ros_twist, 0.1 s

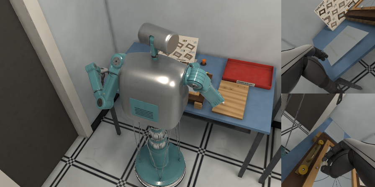R 343 -43 139, 0 0 -100, 5 100 0, 8, tips 15 33 124, 24 57 126, 6 56 125. L 151 490 195, 0 0 -100, -100 0 0, 96, tips 15 12 123, 21 -106 124, 4 -106 125. Base. Camera -904 -436 1401, 60 36 -72, 42 -90 -9

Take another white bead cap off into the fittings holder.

right_twist: {linear: {x: -0.010, y: -0.120, z: 0.056}, angular: {x: 0.03, y: -0.06, z: -0.70}}
right_gripper: {position: 0.000}
right_thumb: {thumb_x: 0.000, thumb_y: 0.000, thumb_z: 0.000}
right_index: {index_x: 0.000, index_y: 0.000, index_z: 0.000}
right_middle: {middle_x: 0.000, middle_y: 0.000, middle_z: 0.000}
left_twist: {linear: {x: 0.000, y: 0.000, z: 0.000}, angular: {x: 0.00, y: 0.00, z: 0.00}}
left_gripper: {position: 0.096}
left_thumb: {thumb_x: 0.000, thumb_y: 0.000, thumb_z: 0.000}
left_index: {index_x: 0.000, index_y: 0.000, index_z: 0.000}
left_middle: {middle_x: 0.000, middle_y: 0.000, middle_z: 0.000}
cmd_vel: {linear: {x: 0.000, y: 0.000}, angular: {z: 0.00}}
